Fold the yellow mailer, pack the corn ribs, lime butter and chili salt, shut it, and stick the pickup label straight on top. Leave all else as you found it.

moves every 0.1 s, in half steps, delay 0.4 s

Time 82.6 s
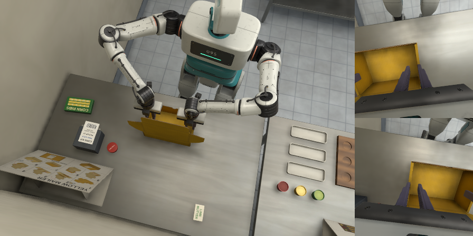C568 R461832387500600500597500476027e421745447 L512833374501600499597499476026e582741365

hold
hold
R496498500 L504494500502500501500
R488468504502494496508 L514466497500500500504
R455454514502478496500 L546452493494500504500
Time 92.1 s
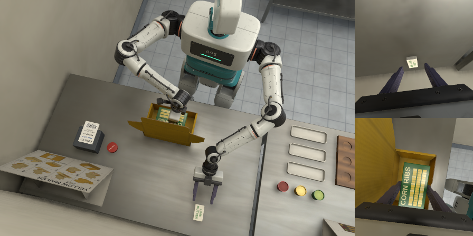C568 R488824382483599504524500597085e441741424 L525837282488574434598500482072e593756360

R500564500e507526488
R500560500
R500546500
R500532500
R500524500
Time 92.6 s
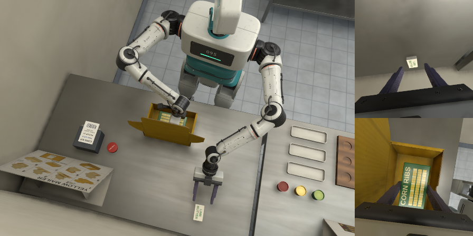C568 R488840382483598505524500597085e442748421 L525837282488574434598500482072e593756360

R500520500500500500519
R502512501
hold
hold
hold
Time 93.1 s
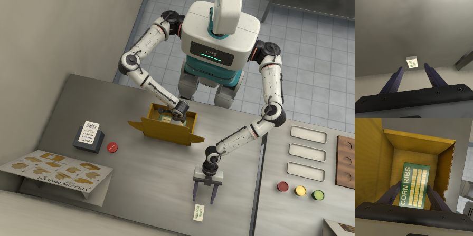C568 R488851382483599504524500597085e443754419 L525837282488574434598500482072e593756360

hold
hold
hold
hold
hold
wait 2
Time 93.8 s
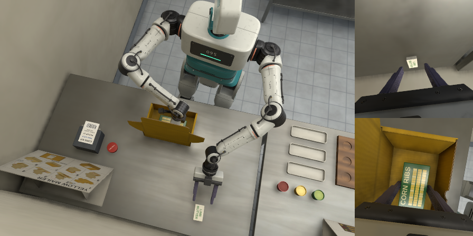C568 R488852382483599504524500597101e443755419 L525837282488574434598500482072e593756360

R503472497
R505440498
R503414499e496448514
R493402501
R466406510500496500500
R436424519501492498496
R409456527500488496500
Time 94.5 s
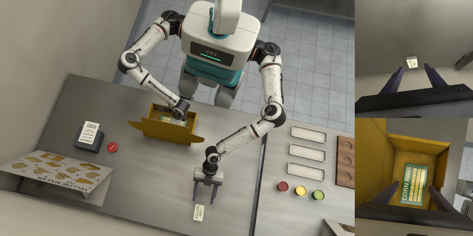C568 R489843382484599504524500597104e443752420 L525837282488574434598500482072e593756360

R391484533500486496494e425500586
R383498536502486496500e431506593
R382500534502484496500e439514596
R382500534502484496500e448522595
R383500532499486497495e460520592 L497504497
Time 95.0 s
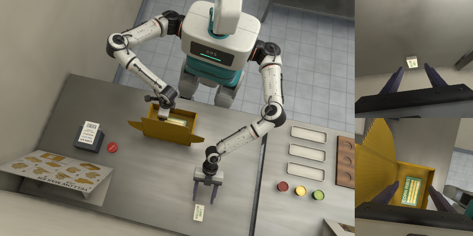C568 R473823386486599502517500599098e431742433 L525837282488574434598500482072e593756360

R382500518499484497500 L491522479
R381498500500484500500 L483540463
R384500471501484503500 L485546459
R392500447500484504496 L489542463
R410502424500482506500e515498443 L494536467
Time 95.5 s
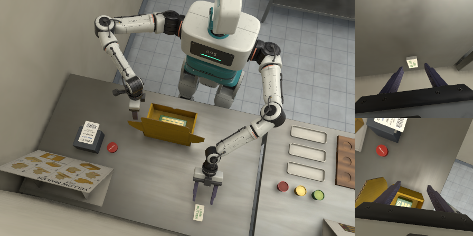C568 R440823395490600500502500600093e415746460 L525838281488574434598500482072e592756360

R430504408499482508496e526494422 L494532472499502502460
R466510393498480510500 L496520483499502502460
R501520383498480510500 L500506494498500499460
R518538393497484507500
R521556413498490506500 L500500500
